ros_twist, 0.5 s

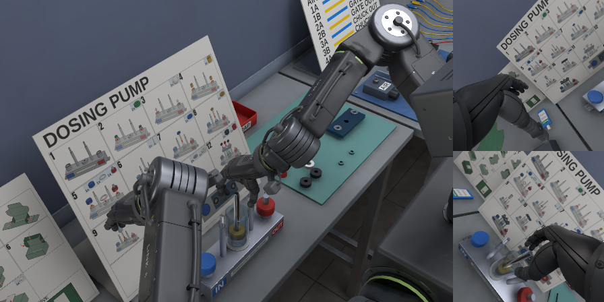R 447 40 185, 4 1 -100, 97 25 4, 43, tips 13 11 104, 20 68 105, 5 67 105, -8 34 55, -18 33 50. L 438 278 302, 0 0 -100, -100 0 0, 81, tips 13 10 103, 18 -89 104, 3 -90 105, -11 -90 102, -24 -88 86. Base. Camera -7 587 934, 50 -56 -66, -76 -65 -2

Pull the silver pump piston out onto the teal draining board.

right_twist: {linear: {x: 0.001, y: 0.002, z: -0.005}, angular: {x: 0.00, y: 0.00, z: 0.00}}
right_gripper: {position: 0.028}
right_thumb: {thumb_x: 0.000, thumb_y: 0.017, thumb_z: 0.000}
right_index: {index_x: 0.000, index_y: -0.017, index_z: 0.000}
right_middle: {middle_x: 0.000, middle_y: -0.018, middle_z: 0.000}
right_ring: {ring_x: 0.000, ring_y: 0.000, ring_z: 0.000}
right_little: {little_x: 0.000, little_y: 0.000, little_z: 0.000}
left_twist: {linear: {x: 0.000, y: 0.000, z: 0.000}, angular: {x: 0.00, y: 0.00, z: 0.00}}
left_gripper: {position: 0.081}
left_thumb: {thumb_x: 0.000, thumb_y: 0.000, thumb_z: 0.000}
left_index: {index_x: 0.000, index_y: 0.000, index_z: 0.000}
left_middle: {middle_x: 0.000, middle_y: 0.000, middle_z: 0.000}
left_ring: {ring_x: 0.000, ring_y: 0.000, ring_z: 0.000}
left_little: {little_x: 0.000, little_y: 0.000, little_z: 0.000}
cmd_vel: {linear: {x: 0.000, y: 0.000}, angular: {z: 0.000}}
